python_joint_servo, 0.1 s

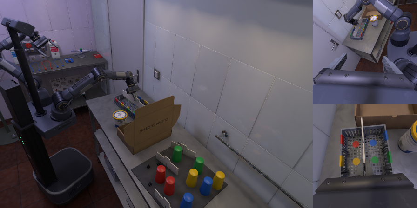R joints 17 51 8 57 118 -78 109, 580 -481 1015, -12 -55 -83, -98 21 1, 4. L joints -37 -32 -12 100 8 83 106, 257 175 1370, 32 -68 -66, -92 -5 -40, 110. Torso joints 587. Base. Camera -515 -1455 1982, 68 47 -57, 60 -80 6
right.servo_j([0.294, 0.896, 0.140, 1.001, 2.058, -1.368, 1.904])
right.gripper.move(0.004)
left.servo_j([-0.649, -0.556, -0.214, 1.748, 0.133, 1.443, 1.845])
left.gripper.move(0.110)
torso.move(0.587)
base.move(0.000, 0.000, 0.000)

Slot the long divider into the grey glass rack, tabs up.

right.servo_j([0.309, 0.935, 0.132, 1.019, 2.045, -1.321, 1.943])
right.gripper.move(0.000)
